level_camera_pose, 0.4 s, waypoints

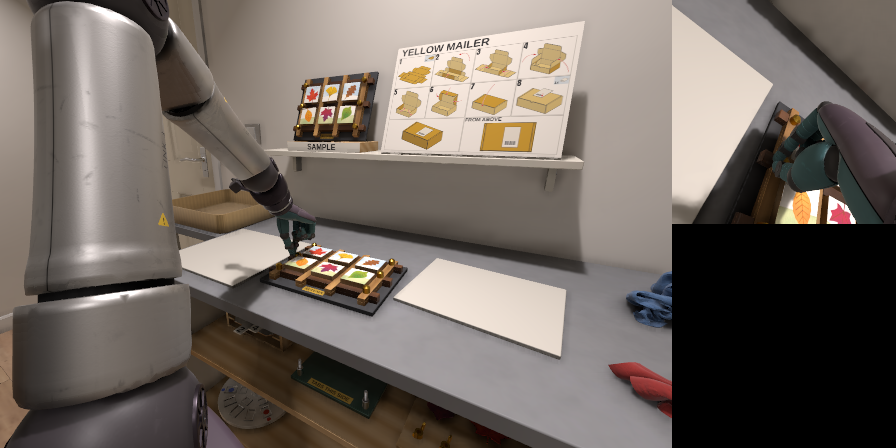R -108 284 704, 0 100 0, 52 0 85, 0, tips 13 39 124, 17 48 124, 6 44 72, -10 40 64, -21 40 58. Base. Camera 1153, 0 30 96, 100 1 0
R473571426500600500552500585000t500500500i500500500m500500500r500500500l500500500 B500500500

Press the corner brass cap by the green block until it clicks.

R474566426500600500552500585000t503515495i502489495m500500496r500500496l500500496
